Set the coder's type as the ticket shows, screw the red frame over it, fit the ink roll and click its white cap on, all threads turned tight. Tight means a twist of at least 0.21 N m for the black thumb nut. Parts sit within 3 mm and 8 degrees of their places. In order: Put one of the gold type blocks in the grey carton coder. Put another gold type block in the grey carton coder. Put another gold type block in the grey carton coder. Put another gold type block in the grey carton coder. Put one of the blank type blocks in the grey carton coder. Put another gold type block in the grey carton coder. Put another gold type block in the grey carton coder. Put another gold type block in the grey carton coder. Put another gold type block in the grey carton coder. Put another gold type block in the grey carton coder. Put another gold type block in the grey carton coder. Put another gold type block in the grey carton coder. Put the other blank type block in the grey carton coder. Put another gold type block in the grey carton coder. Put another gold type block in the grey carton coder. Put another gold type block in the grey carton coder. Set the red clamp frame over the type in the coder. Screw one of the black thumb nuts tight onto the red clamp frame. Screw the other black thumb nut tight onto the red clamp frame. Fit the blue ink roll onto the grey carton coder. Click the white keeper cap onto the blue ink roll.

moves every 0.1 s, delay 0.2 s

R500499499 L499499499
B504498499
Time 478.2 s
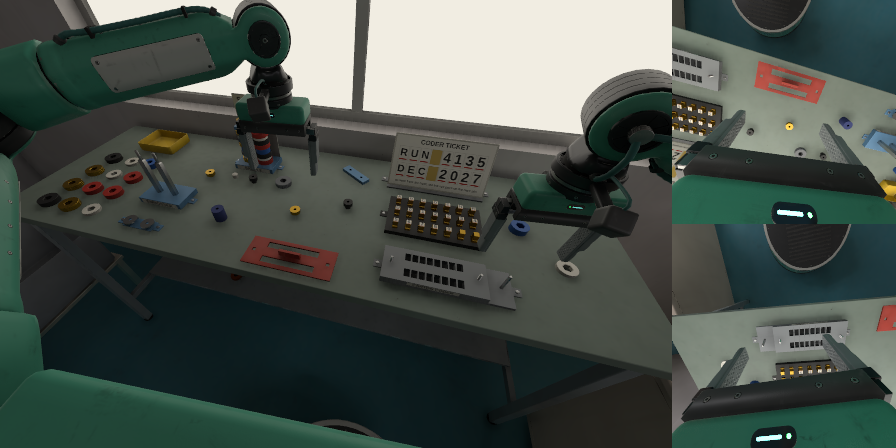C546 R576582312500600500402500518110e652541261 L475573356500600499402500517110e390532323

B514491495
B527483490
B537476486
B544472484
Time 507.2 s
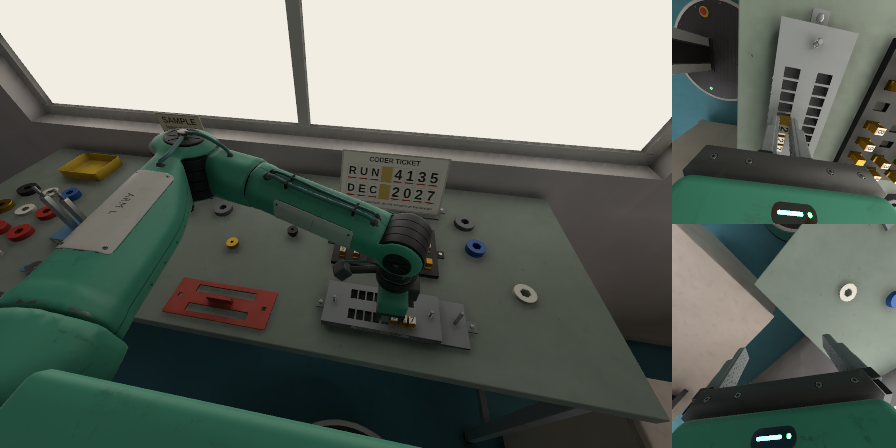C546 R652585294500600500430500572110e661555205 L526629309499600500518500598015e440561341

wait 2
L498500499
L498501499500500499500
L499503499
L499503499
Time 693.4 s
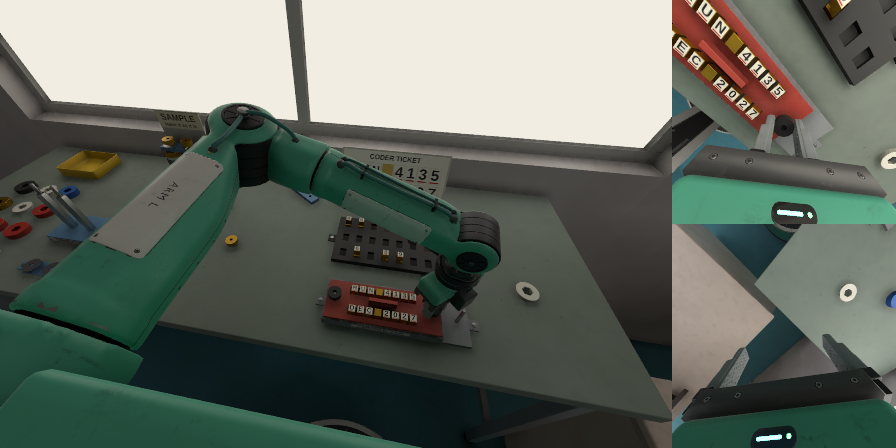C546 R652583294500600500430500572110e662555206 L551629311499600501592501539028e466550337

L500499499500552499500
L500499499500553499500e500502500
L500499499500553500500
L500499499500552500500
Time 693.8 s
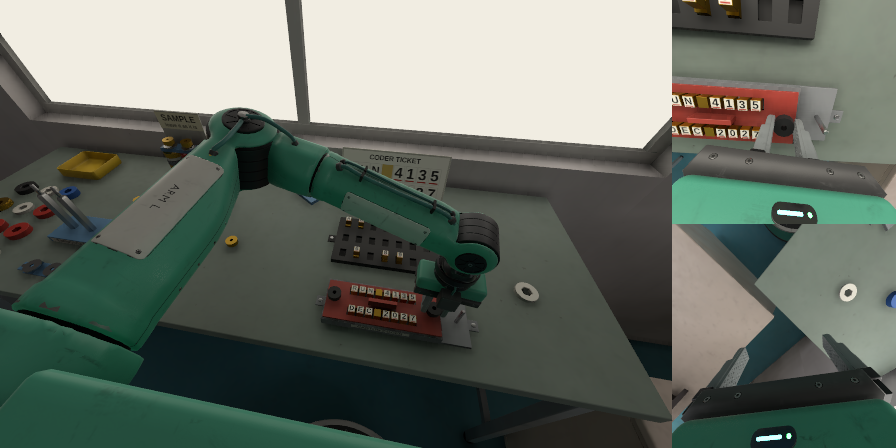C546 R652584294500600500430500572110e661555206 L551629311499600501592501462028e466552337

L500499499500552500500e501503500
L500499499500552500500
L500499499500547500500e500499500
L499499499500489500500
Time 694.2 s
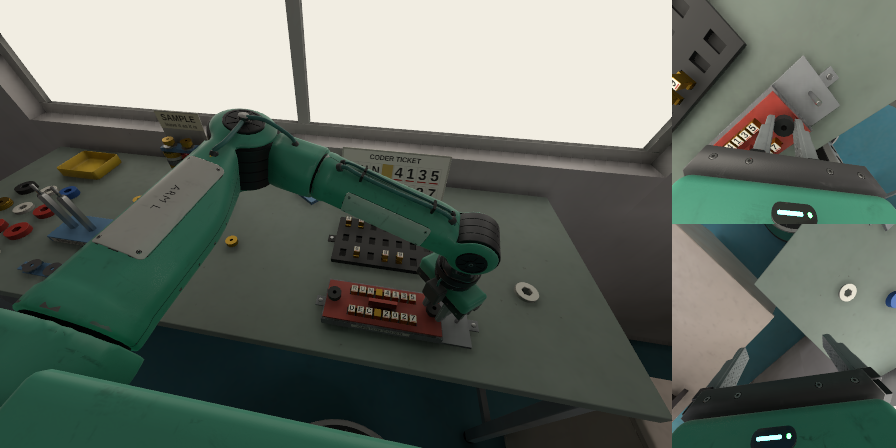C546 R652584294500600500430500572110e662555206 L551629311499600501537501407028e466552337

hold
L498499499
hold
hold
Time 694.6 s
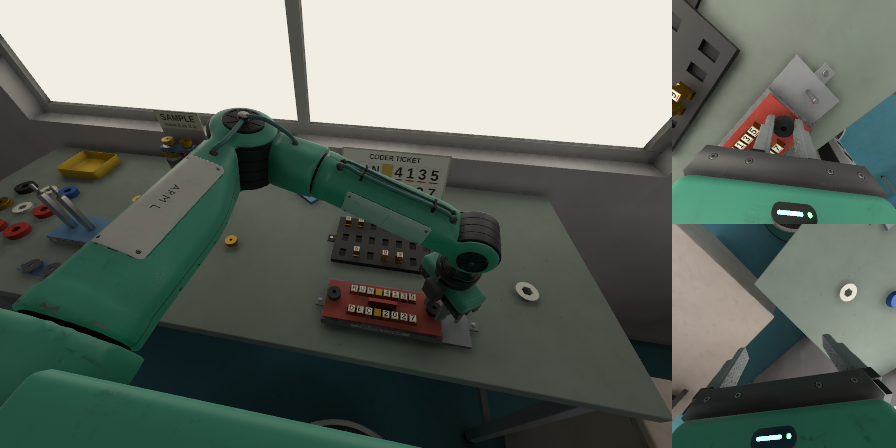C546 R652583294500600500430500572110e661555206 L551629311499600500538501407028e466552337

L498499499500500500490
hold
L498499499500501500500
L498499499500505500500
L498499499500510500500
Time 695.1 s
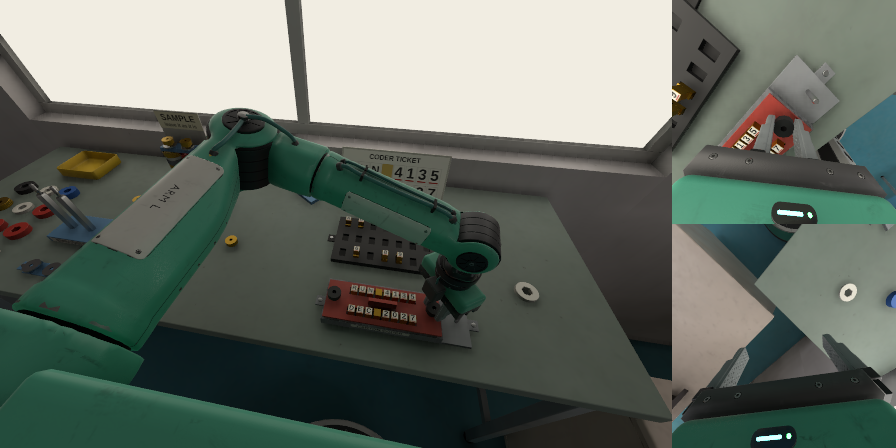C546 R652583294500600500430500572110e661555206 L551629311499600500538501407027e466552337

L498499499500513500500
L498499499500512500500
L498499499500508500500
hold
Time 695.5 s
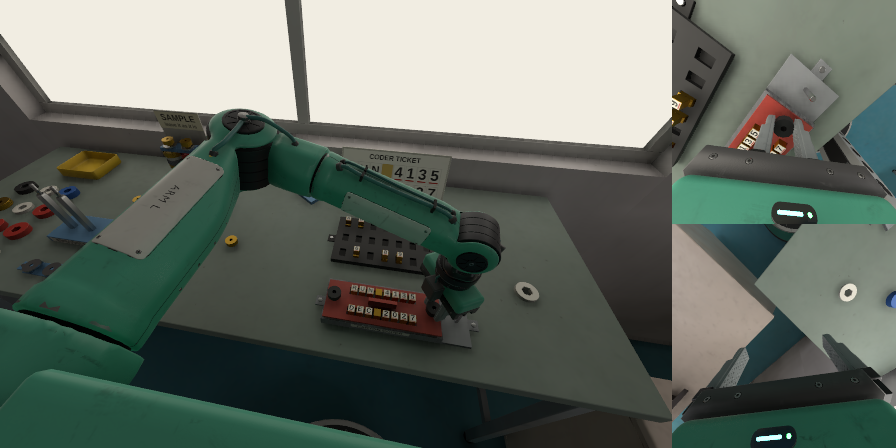C546 R652583294500600500430500572110e661555206 L551629311499600500527501404027e465552337

hold
L498499499500502500515
hold
hold
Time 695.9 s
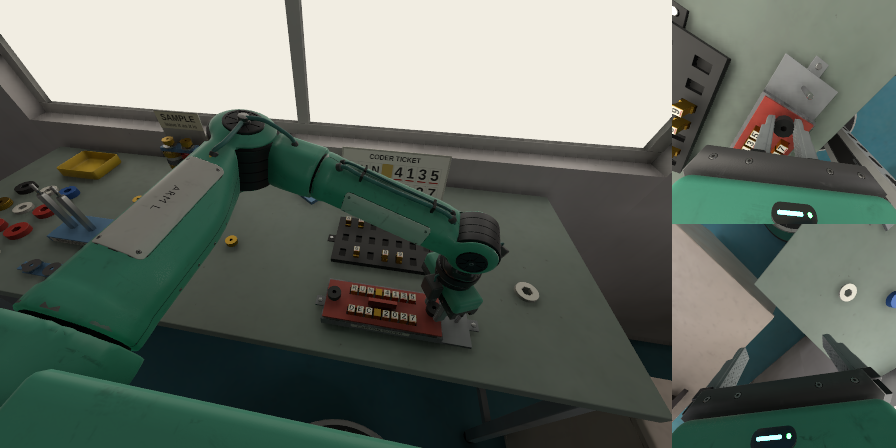C546 R652583294500600500430500572110e661555206 L551629311499600500522501402027e465552337

hold
L499497500
L498487500
L496475500
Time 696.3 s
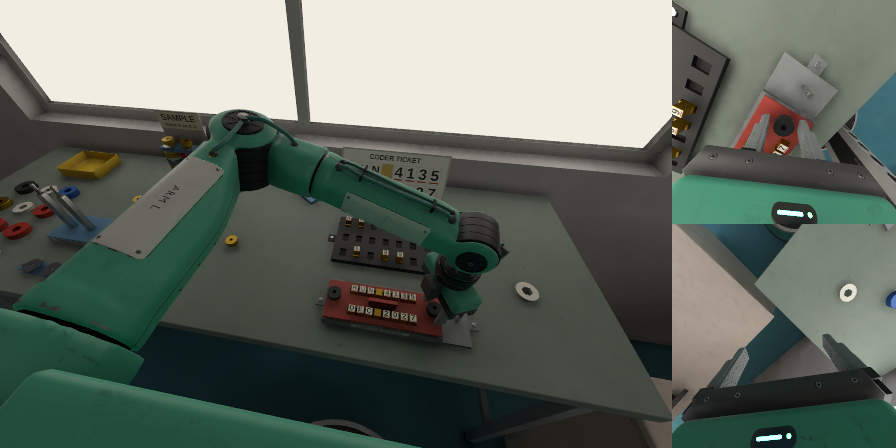C546 R652583294500600500430500572110e661555206 L551629311499600500521500402042e465552337

L489467501
L480466503501498500500e482478502
L469473507500491500500e469481504
L459484509500486500503e461487504
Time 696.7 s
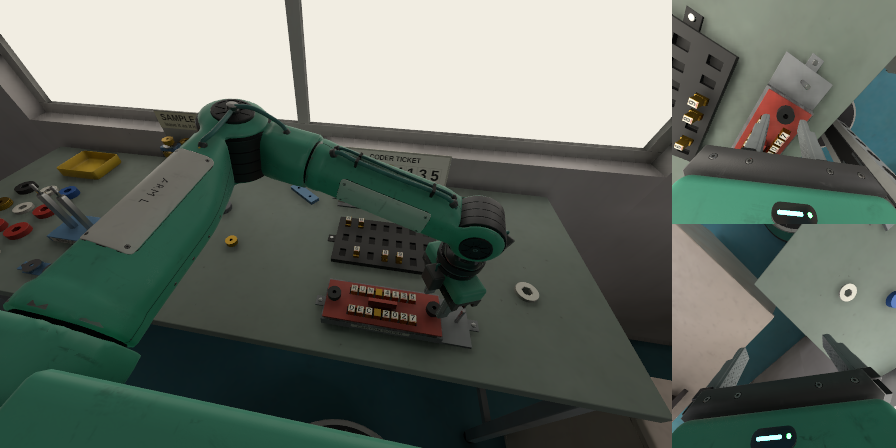C546 R652583294500600500430500572110e661555206 L549620311499600500520501402042e462547338

L452493511500485500500e453494504
L450498511500486500500e451498502
R499498499 L450501511500486501500e450499500
L450501511500486501500e452497496
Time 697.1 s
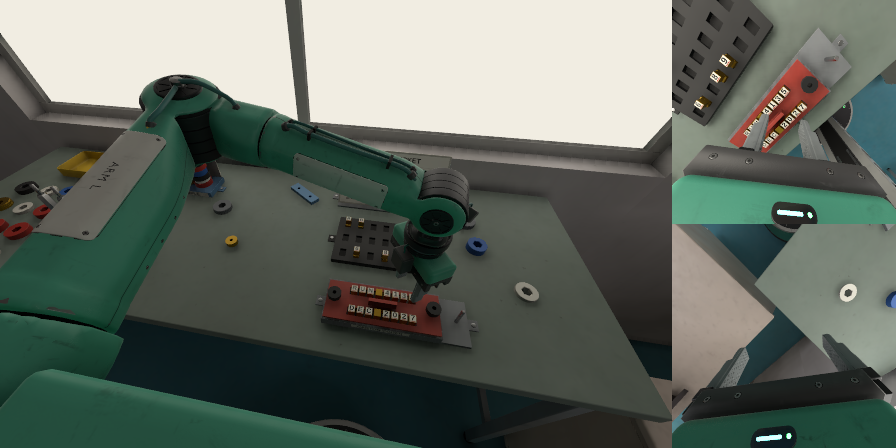C546 R652584294500600500430500572110e661555206 L533612315500600501537501407045e445541339

L451500511500486500500
L450500511500487500503
L450500511500487500500
L450500511500487500500
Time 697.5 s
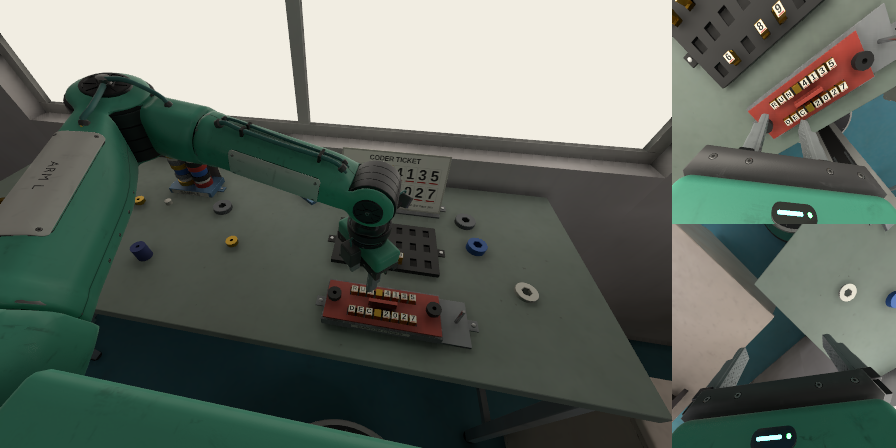C546 R652584294500600500430500572110e662555206 L511613321500600501556501417045e422540338

L450500511500486501500e451500481
L450500511500486501500e453500478
L451500511500487500500e452502474
L450500511500487500503e453504471
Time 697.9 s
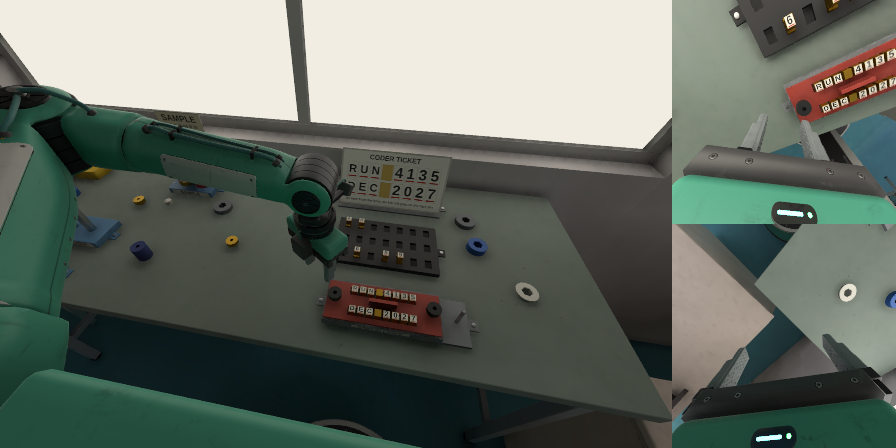C546 R652583294500600500430500572110e662555205 L490613326499600501572501431048e399542331

L450500512500486501500e457506470
L450500512500486501504e460505468
L450501511500487500500
L451500511500487500506
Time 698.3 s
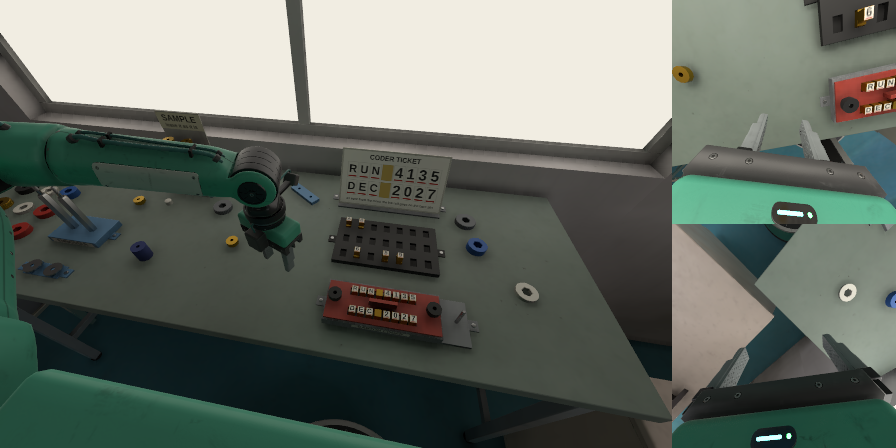C546 R653584294500600500430500572110e662555206 L468613331499600500585501447048e378543318

L451500511500487500500
L450500512501486500500
L450500512501486501500
L451500512500487501500e480504468
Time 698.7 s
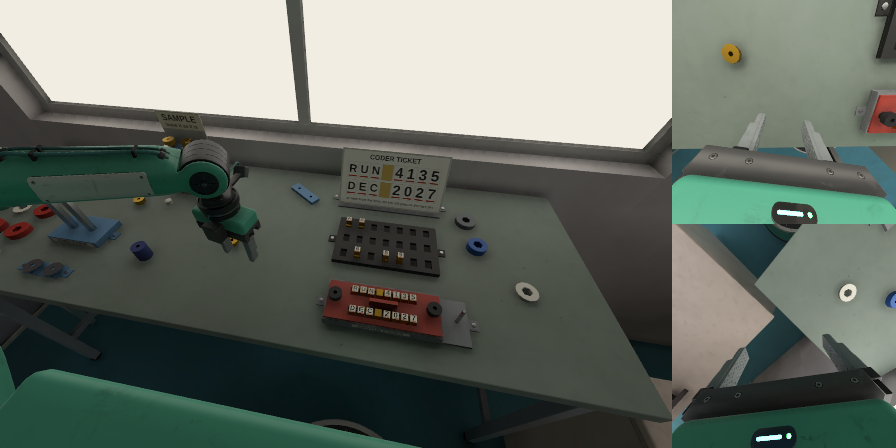C546 R653583294500600500430500572110e662555206 L446614337500600500594500465054e361547302

L451501512500487500500
L450500512500486500503
L450500511500486501500
L450500511501487501504
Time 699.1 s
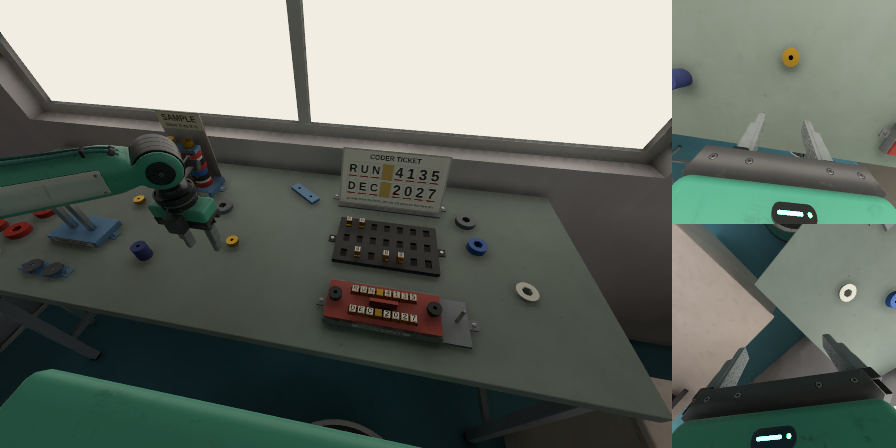C546 R653583294500600500430500572110e662555206 L425614342500600500599500486054e351550286

L451500512501487500500
L451500512500486500500
L451500512500486501500
L452501511500486501500
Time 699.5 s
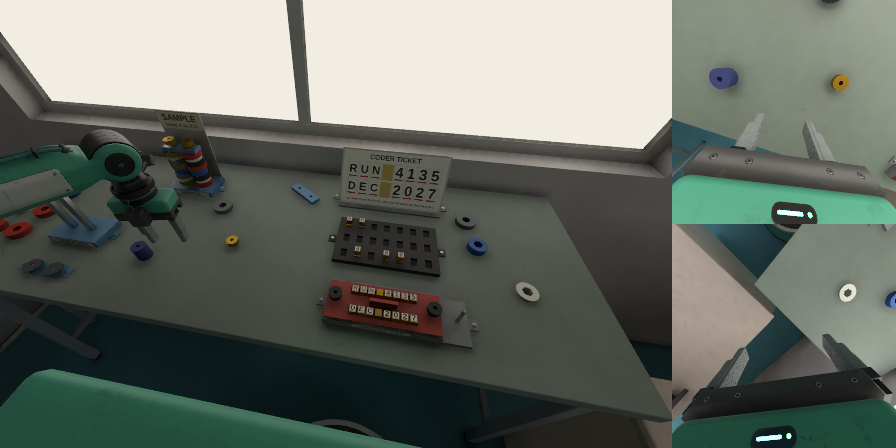C546 R653583294500600500430500572110e662555206 L403614347500600500600500507058e345554274

L458501509500487500503
L465503507501488500500
L475509505501493500500
L484515504
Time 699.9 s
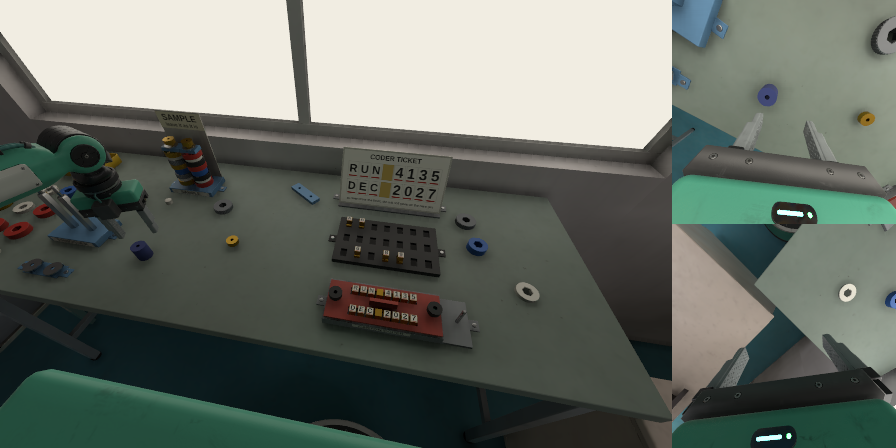C546 R653583294500600500430500572110e662555206 L382615352500600500596500527061e344556268

L492518502
L497517500500500501500
L500509499
hold
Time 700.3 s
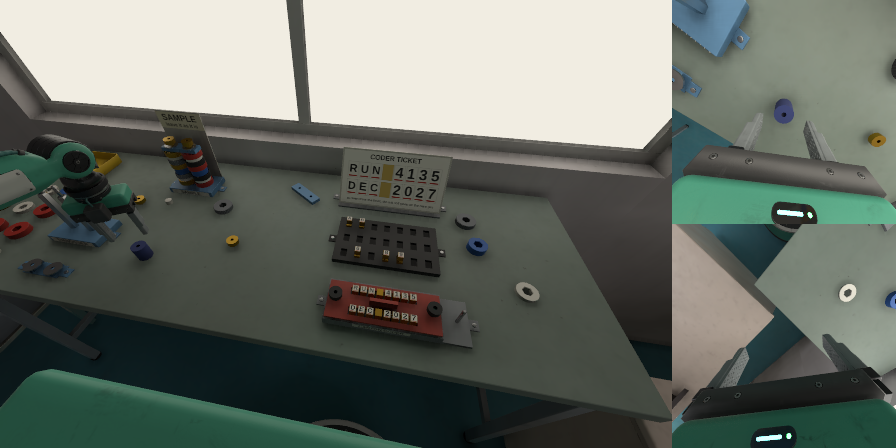C546 R653583294500600500430500572110e662555206 L374621354501600500594499533061e343556267

hold
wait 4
L501499499
hold
hold
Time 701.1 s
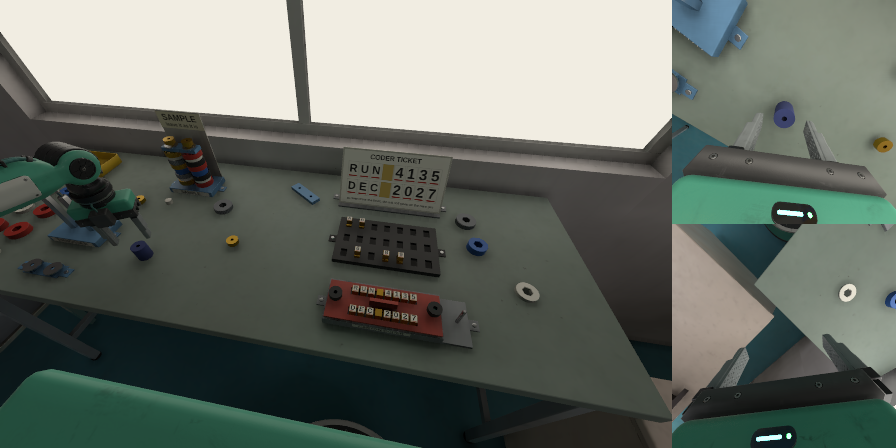C546 R653583294500600500430500572110e662555206 L374623354500600500594500533061e343557267

L500501499500500500495
L500510498
L501519497500500500495
L501521497
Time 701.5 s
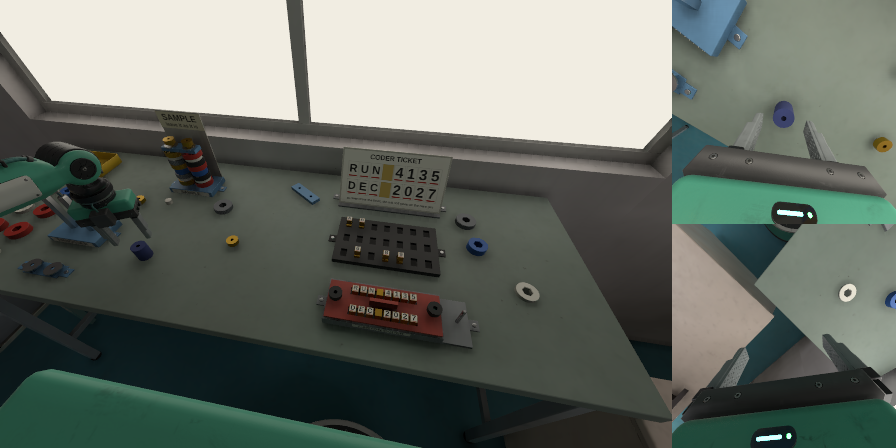C546 R653583294500600500430500572110e662555206 L374624354500600500594500533057e343557268

L501519497
L500511498
hold
L500499499
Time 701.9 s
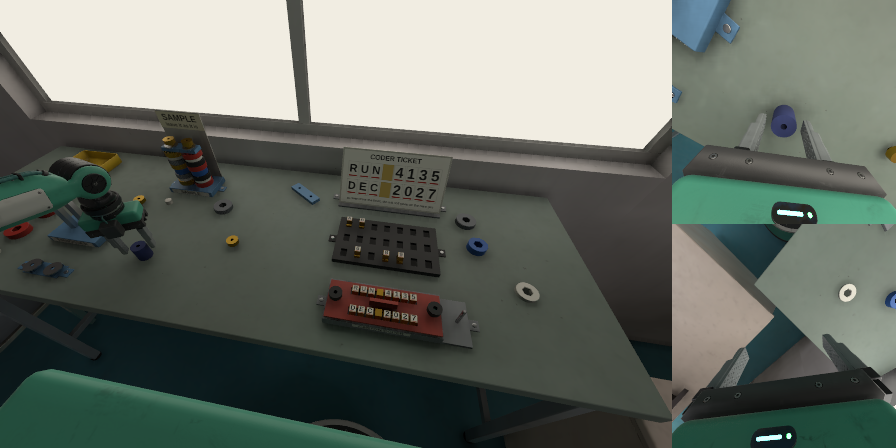C546 R653583294500600500430500572110e662555206 L375631354500600500594500534052e344557268

L500499499500500499479
hold
hold
hold
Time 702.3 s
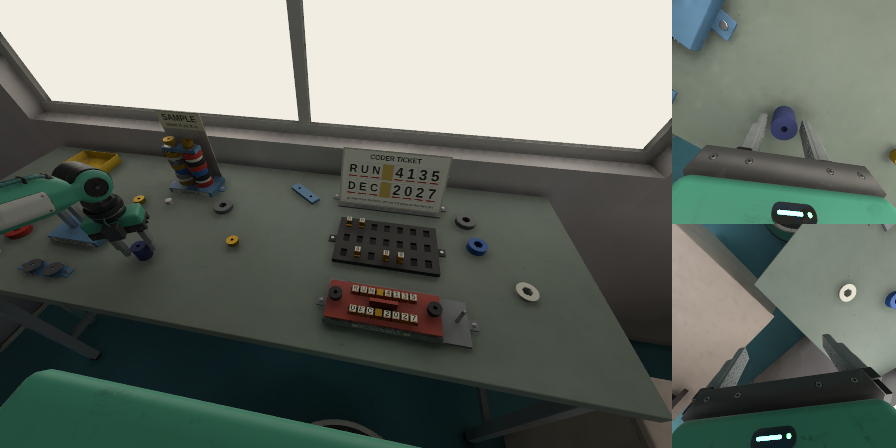C546 R653583294500600500430500572110e662555206 L375633353500600500594500533038e344557268

L500497499
L500486499
L502472499
L510460497
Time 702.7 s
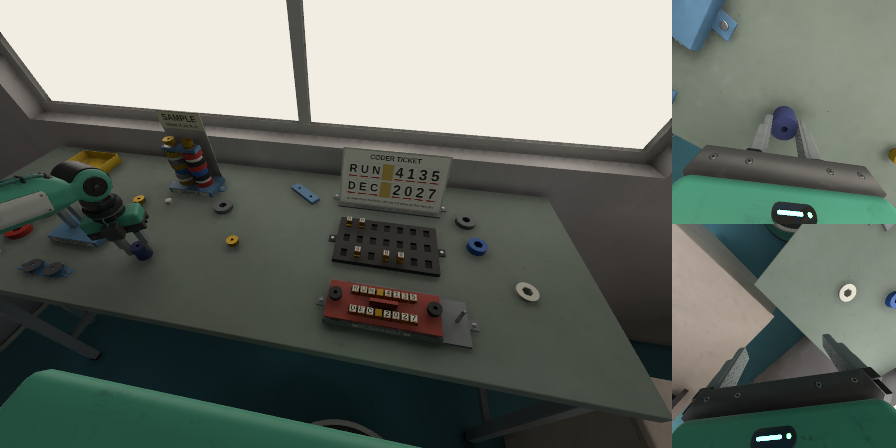C546 R653583294500600500430500572110e662555206 L375633353500600500594500533033e344557268

L519456494
L531462491500501501500
L541473489e504493510
L548484488500501500500e505492514
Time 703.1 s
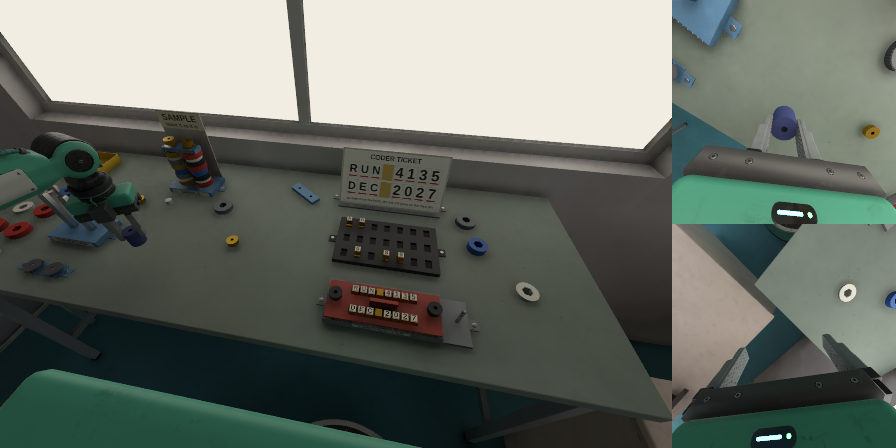C546 R653583294500600500430500572110e662555206 L379618352501600500594499533033e343556267

Re500499501 L552493487500502499500e506492519
L553498486e509492523
L553498486500501500500
L553498486500502500500
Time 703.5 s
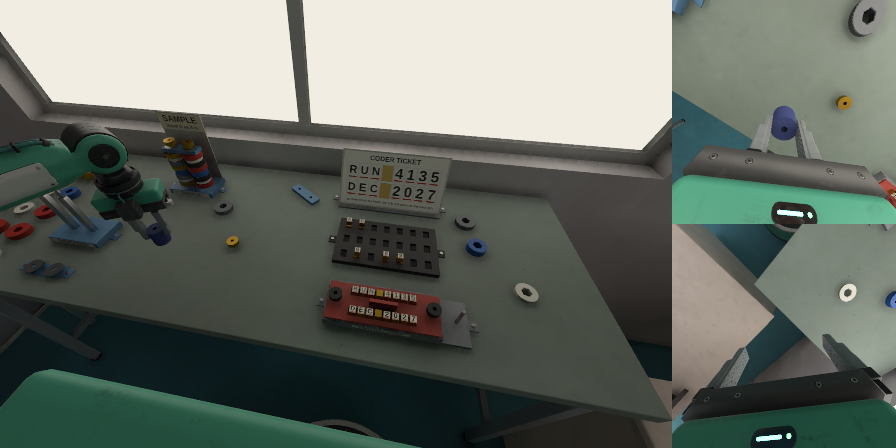C546 R653584294500600500430500572110e662555206 L402611347500600500595500531033e345554272

L553499486
L552499486500501499500
L552499486500501499500e522488537
L553498486500502499500e527486540
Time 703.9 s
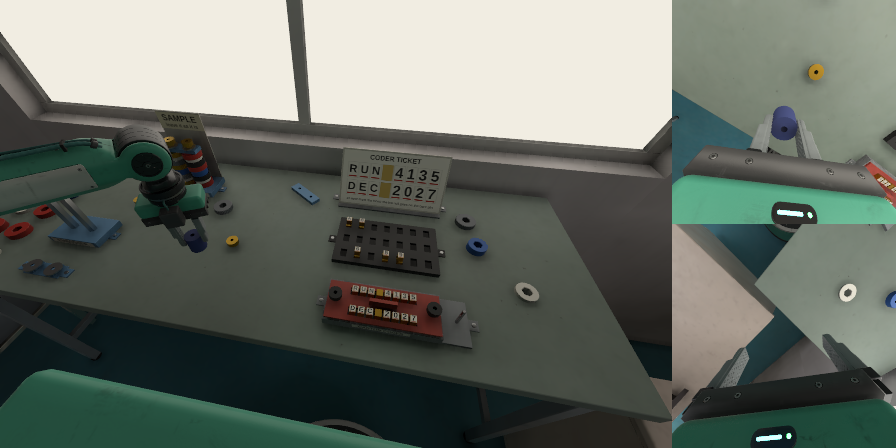C546 R653583294500600500430500572110e662555206 L423610342499600501596501529033e350550285

L553498487e530488541
L553498486499501499500e533489541
L552498486499502499500
L552498486
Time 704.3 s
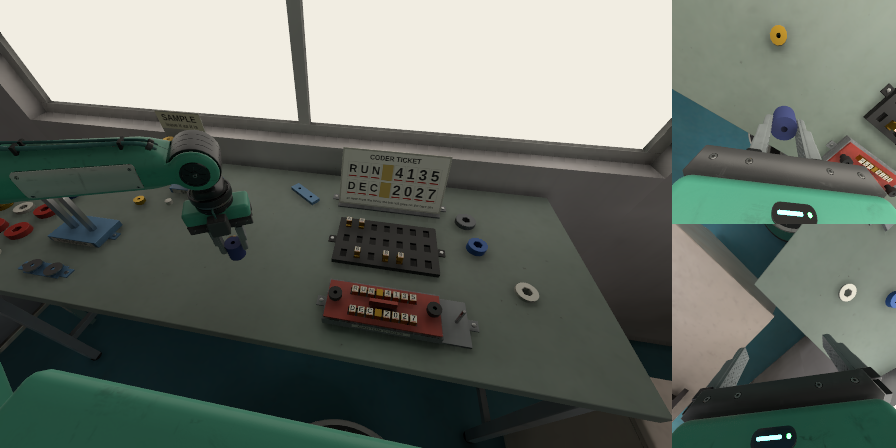C546 R653583294500600500430500572110e662555206 L447609336499600501596500527033e361545302

L552499486500501500500
L551499487500502500500e550492536
L551498487e552491532
L552498487500501499500e552491528
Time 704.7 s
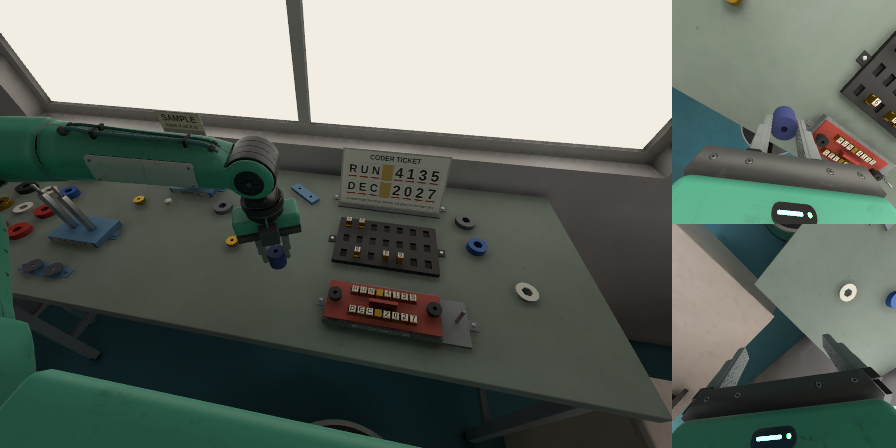C546 R653584294500600500430500572110e662555206 L473609330499600500597501525033e379541319

L552498486500501499500
L551498487500502499500
L551498487
L551498487500501500500e557497514
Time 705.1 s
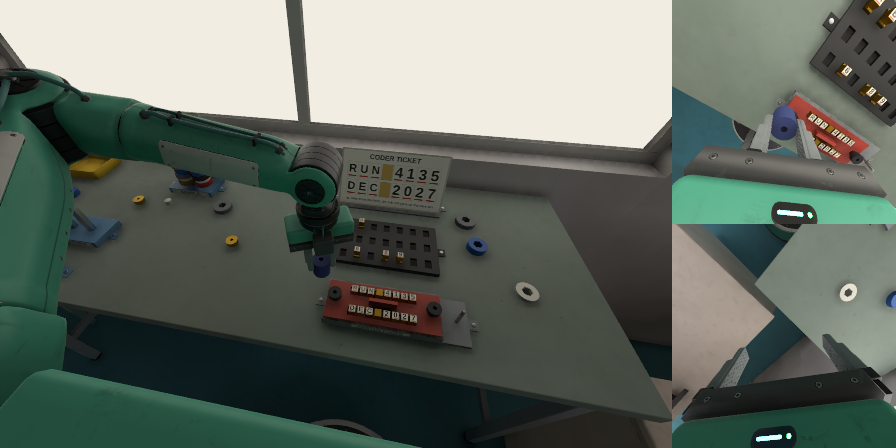C546 R653583294500600500430500572110e662555206 L496608324499600500597501523033e403537332

L552498486500501500500e559496510
L552498486500502499500e558499506
L551499487
L551499487500501499500
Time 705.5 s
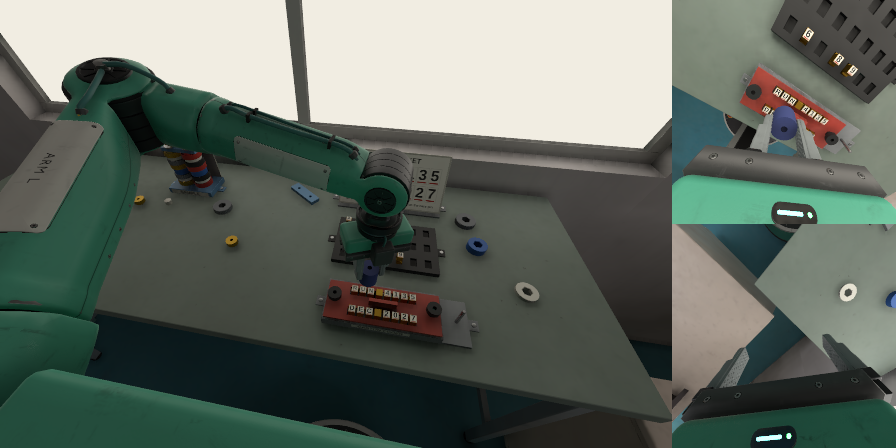C546 R652583294500600500430500572110e662555206 L520608319498600500598501521033e428536338

L551498487501501500500
L551498487501502500500e554501493
L550498487e551501490
L544499489500501499500e545503489
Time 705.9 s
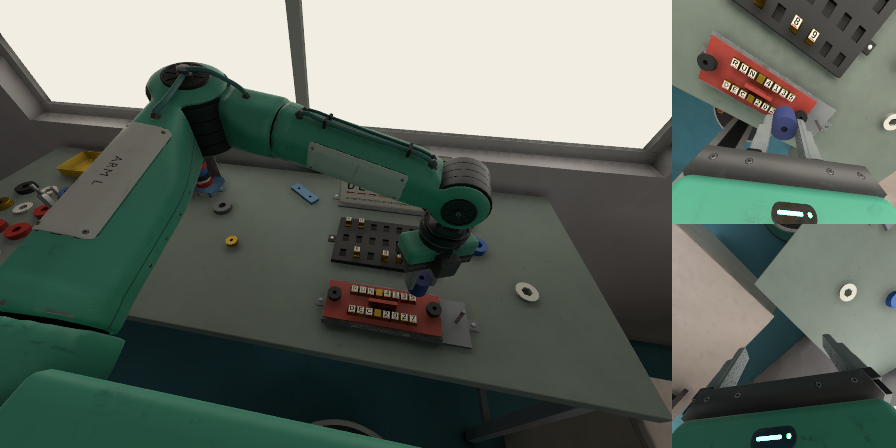C546 R652583294500600500430500572110e662555206 L543608313498600501598502519033e453537338

L535502491500501499500
L525509494500501499500
L516516496
L507520497
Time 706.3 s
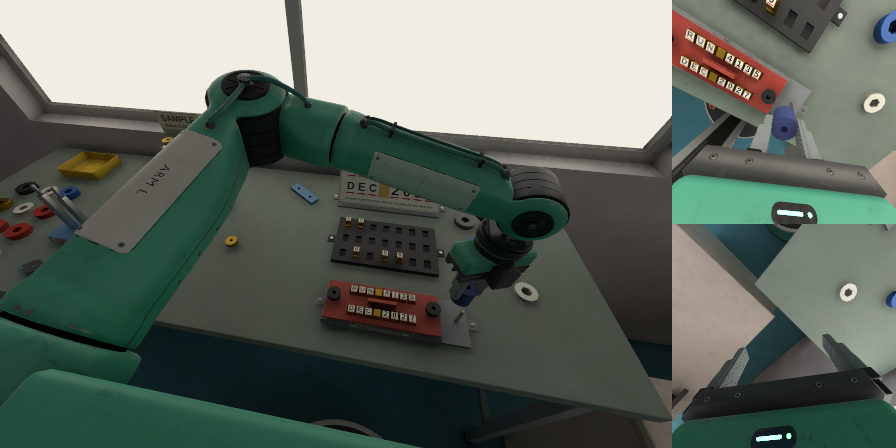C546 R652584294500600500430500572110e661555206 L561609309498600500599502517033e472538333

L502519498
L499511499
hold
hold
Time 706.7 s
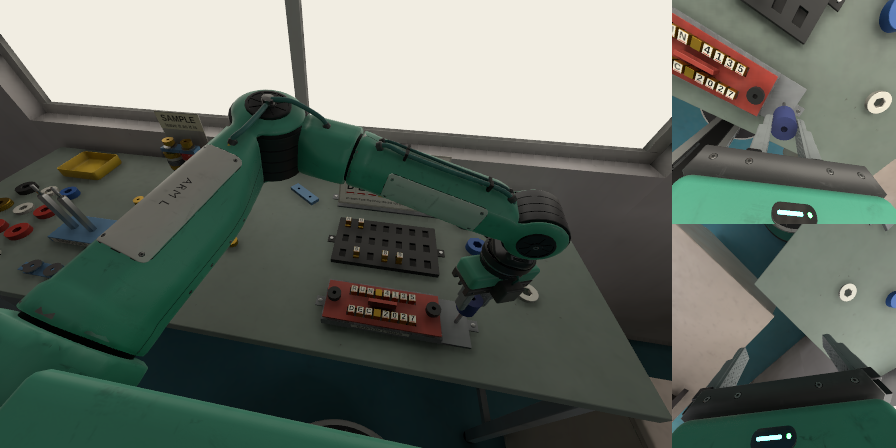C546 R652584294500600500430500572110e661555206 L565617308499600500599501517033e478544332

hold
hold
hold
L498499500
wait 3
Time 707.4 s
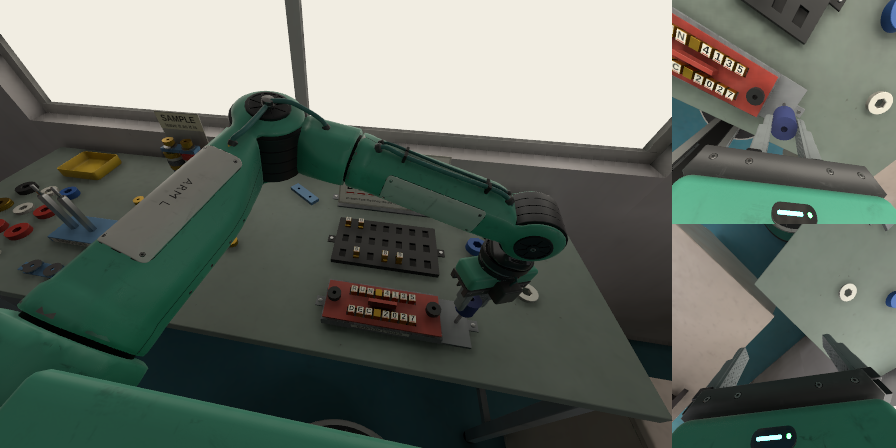C546 R652584294500600500430500572110e661555206 L565617308499600501599501517033e477544332

hold
L499500499
L499502498
L500503498
L500503499
L499503499
L499504499
